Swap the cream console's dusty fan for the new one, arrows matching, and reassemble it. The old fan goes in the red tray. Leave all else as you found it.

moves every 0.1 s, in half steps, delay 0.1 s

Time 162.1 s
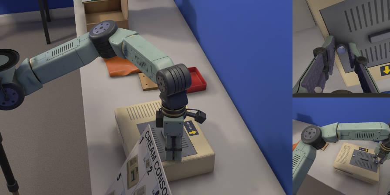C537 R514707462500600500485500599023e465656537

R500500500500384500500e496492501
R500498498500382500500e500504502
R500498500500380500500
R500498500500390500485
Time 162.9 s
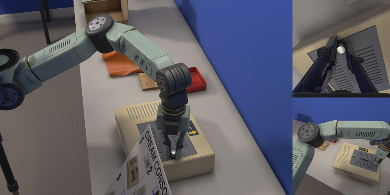C537 R513707462500600500401500515014e464652537

R500500500500544500500
R500500500500590500494
R500500500500616500500
R500500500500620500500
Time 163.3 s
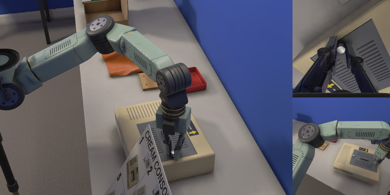C537 R513707462500600500410500543014e464654537

R500500500498620500500
R500500500500620500500
R500500500500620500500
R500498500500618500500
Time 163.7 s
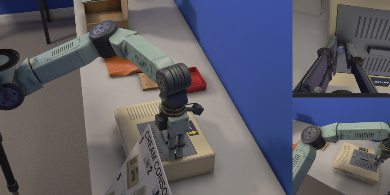C537 R514707462500600500484500599013e466659538

R500498500500618500500
R500498500500622500500
R500498500500620502500
R500498500500618502500
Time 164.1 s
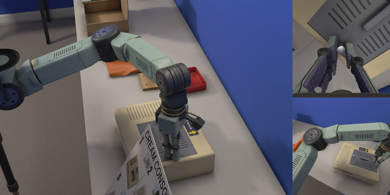C537 R514707462500600500564500577013e467663537

R500498500500618500500
R500498500500614500500
R500498500500574500500
hold
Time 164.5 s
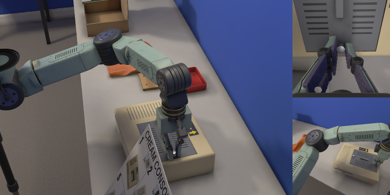C537 R514707462500600500600500507013e468665537

R500498500500504500500
hold
R500498500500500500510
R500498500500498500509
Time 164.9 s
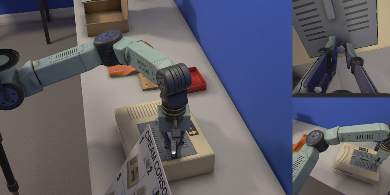C537 R514707462500600500600500502013e468665537

R500498500500488500500
R500500500500450500500e500502500
R500500500500410500500
R500500500500388500500
